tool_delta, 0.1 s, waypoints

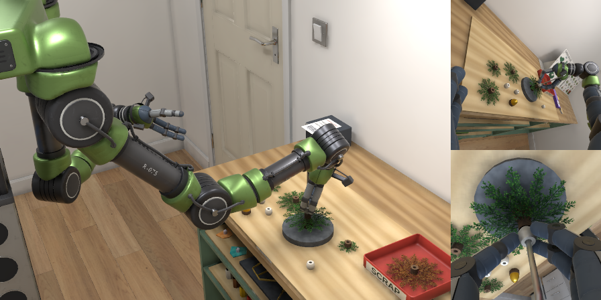R 168 913 1348, -28 96 0, -33 -10 -94, 11, tips 0 -15 145, 12 13 146, -12 13 146. L -185 783 1624, 96 22 -15, 8 -77 -63, 126, tips 0 75 145, 12 -74 147, -12 -74 147. Base. Camera 1005, -3 48 88, 100 6 0

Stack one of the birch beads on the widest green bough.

R501500501500500500507t500496500i500504500m500504500 L500500500500500500500 B500500500
